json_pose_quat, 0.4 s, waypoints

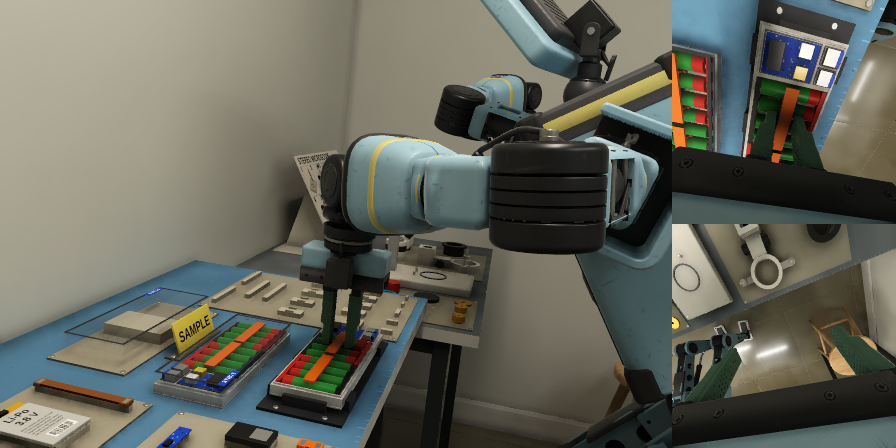R 305 -546 205, 0 0 -100, 0 -100 0, 110. L 373 404 41, 0 0 -100, -99 -14 0, 20. Base. Camera 80 1151 341, 38 -91 -18, -91 -40 9
{"right": {"position": [0.305, -0.546, 0.205], "rotation": [0.000, 1.000, 0.000, 0.000], "gripper": 0.110}, "left": {"position": [0.373, 0.404, 0.041], "rotation": [0.001, -0.754, 0.656, 0.001], "gripper": 0.020}, "base": [0.000, 0.000, 0.000]}

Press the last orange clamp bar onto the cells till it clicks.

{"left": {"position": [0.373, 0.404, 0.048], "gripper": 0.000}}
